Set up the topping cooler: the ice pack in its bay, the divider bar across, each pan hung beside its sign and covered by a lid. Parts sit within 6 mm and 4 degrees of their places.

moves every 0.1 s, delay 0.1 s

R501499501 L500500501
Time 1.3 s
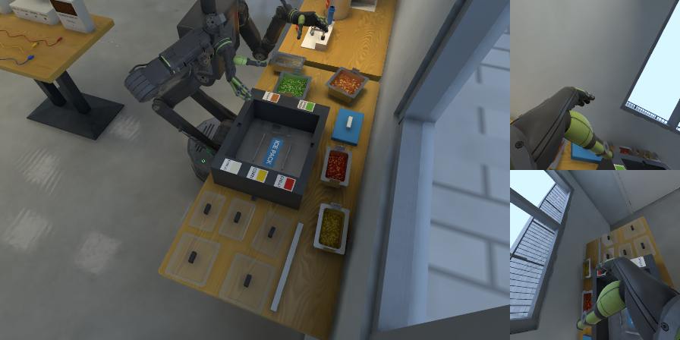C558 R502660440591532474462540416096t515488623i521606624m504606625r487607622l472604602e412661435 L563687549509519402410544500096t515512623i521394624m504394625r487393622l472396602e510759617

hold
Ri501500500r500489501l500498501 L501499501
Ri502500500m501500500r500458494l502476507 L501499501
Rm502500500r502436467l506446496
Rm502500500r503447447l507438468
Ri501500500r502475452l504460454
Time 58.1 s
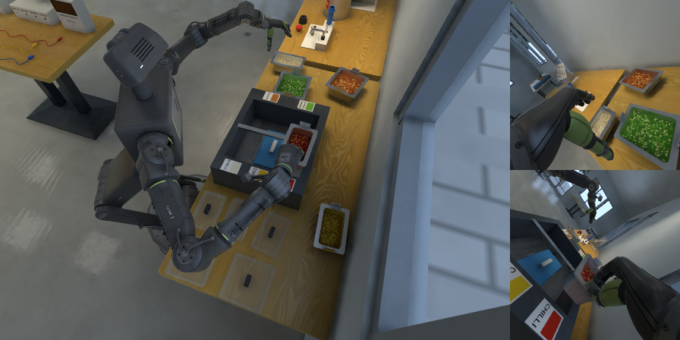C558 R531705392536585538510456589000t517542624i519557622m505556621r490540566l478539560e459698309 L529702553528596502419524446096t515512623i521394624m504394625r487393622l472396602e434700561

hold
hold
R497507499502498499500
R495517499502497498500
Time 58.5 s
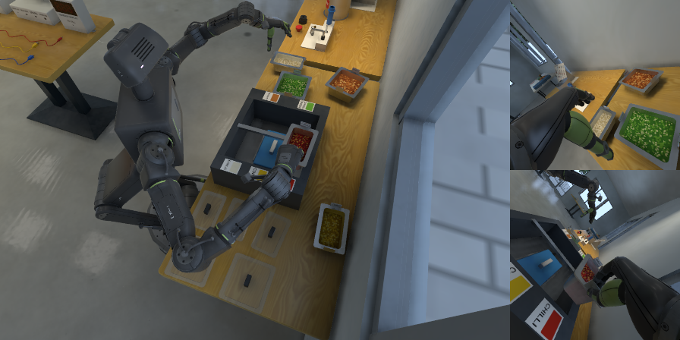C558 R531706392536585539509455589000t517542624i519557622m505556621r490540566l478539560e458698309 L529702552528596502419524446096t515512623i521394624m504394625r487393622l472396602e434700561

R496523499502498499500
R498524500
R499522500501499499500
R499519500
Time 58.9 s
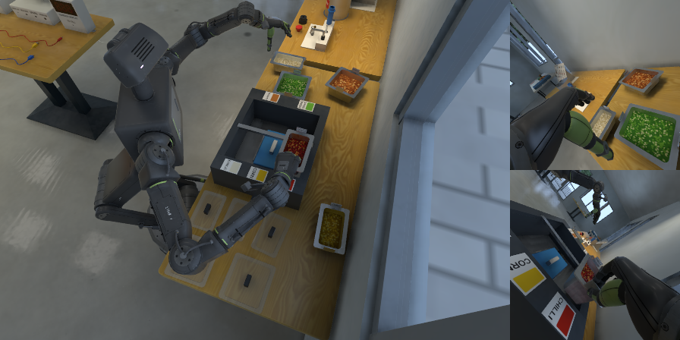C558 R530716392536584541507454589000t517542624i519557622m505556621r490540566l478539560e456700308 L529702552528596502419524446096t515512623i521394624m504394625r487393622l472396602e434700561

R499510500
R498503500
hold
R499498500
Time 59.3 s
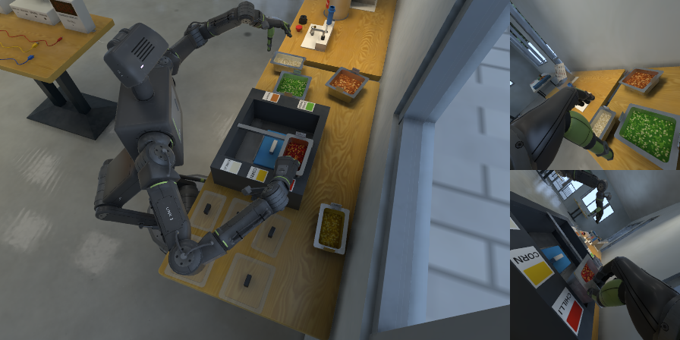C558 R530721392536584541506454589000t517542624i519557622m505556621r490540566l478539560e455702308 L529702552528596502419524446096t515512623i521394624m504394625r487393622l472396602e434700561

hold
hold
R499504500501502500500
R500510501
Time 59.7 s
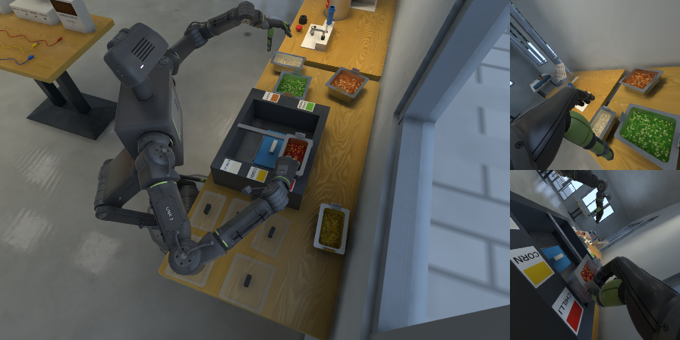C558 R531721392536584541506454589000t517542624i519557622m505556621r490540566l478539560e455702308 L529702552528596502419524446096t515512623i521394624m504394625r487393622l472396602e434700561

R500513501500501499500
R500512501
R499512501
R499510501
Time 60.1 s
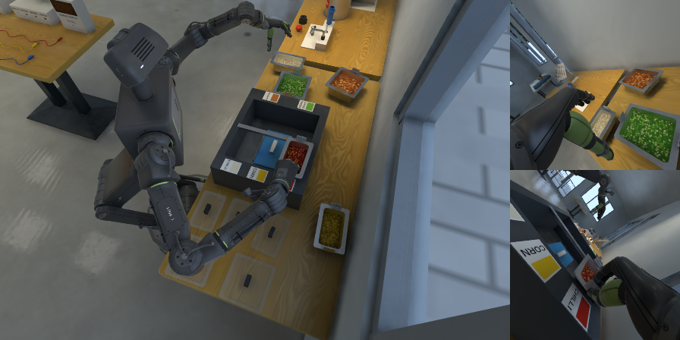C558 R531727393537584540508455589000t517542624i519557623m505556621r490540566l478539560e454703308 L529702552528596502419524446096t515512623i521394624m504394625r487393622l472396602e434700561

R499506501
hold
hold
R499500500
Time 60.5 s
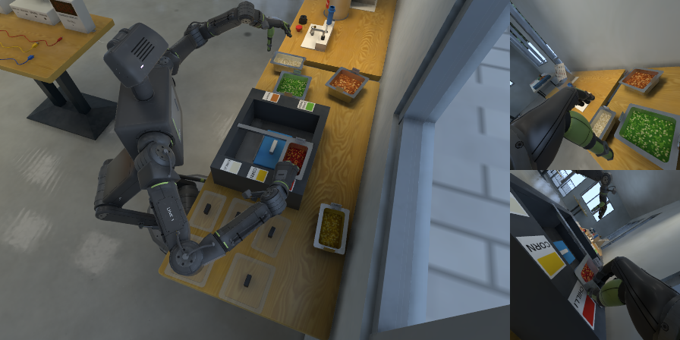C558 R531730393537584540508455589000t517542624i519557623m505556621r490540566l478539560e454704308 L529702552528596502419524446096t515512623i521394624m504394625r487393622l472396602e434700561

hold
Rt501514494i500491496m500492495
R499500501500500500500t500499500i500499500m500499500
Rt500497500i500502500m500502500
R499499500t500495500i500504500m500504500
R499495500t500483500i500512501m500512501
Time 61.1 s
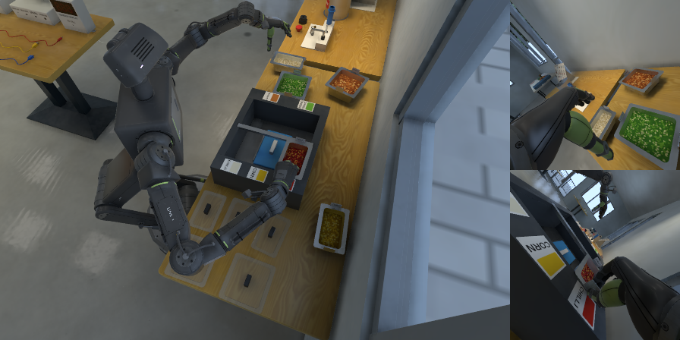C558 R531730393537584539508455589002t517541624i519559623m505558622r490540566l478539560e454704308 L529702553528596502419524446096t515512623i521394624m504394625r487393622l472396602e434700561

R499488500t499480500i501517502m501515502
R499480500i503513502m501510503
R500475499t499494500i504503501m501501502
R500478499t499501500i503495500e502491499
